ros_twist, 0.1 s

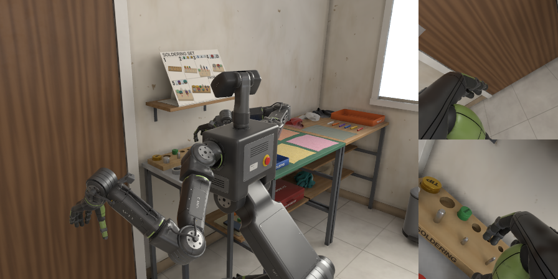R 514 -302 112, 24 6 -97, 96 11 25, 52, tips 15 13 125, 23 80 125, 6 80 125, -10 40 66, -21 39 60. L 156 569 125, 0 0 -100, -100 0 0, 96, tips 15 12 123, 21 -106 124, 4 -106 125, -13 -107 122, -28 -104 102. Base. Camera -716 1004 711, 63 -71 -31, -75 -67 0

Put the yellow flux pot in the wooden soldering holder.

right_twist: {linear: {x: -0.123, y: -0.087, z: 0.045}, angular: {x: 0.14, y: 0.29, z: 0.25}}
right_gripper: {position: 0.051}
right_thumb: {thumb_x: 0.000, thumb_y: 0.000, thumb_z: 0.000}
right_index: {index_x: 0.000, index_y: 0.000, index_z: 0.000}
right_middle: {middle_x: 0.000, middle_y: 0.000, middle_z: 0.000}
right_ring: {ring_x: 0.000, ring_y: 0.000, ring_z: 0.000}
right_little: {little_x: 0.000, little_y: 0.000, little_z: 0.000}
left_twist: {linear: {x: 0.000, y: 0.000, z: 0.000}, angular: {x: 0.00, y: 0.00, z: 0.00}}
left_gripper: {position: 0.096}
left_thumb: {thumb_x: 0.000, thumb_y: 0.000, thumb_z: 0.000}
left_index: {index_x: 0.000, index_y: 0.000, index_z: 0.000}
left_middle: {middle_x: 0.000, middle_y: 0.000, middle_z: 0.000}
left_ring: {ring_x: 0.000, ring_y: 0.000, ring_z: 0.000}
left_little: {little_x: 0.000, little_y: 0.000, little_z: 0.000}
cmd_vel: {linear: {x: 0.000, y: 0.000}, angular: {z: 0.00}}
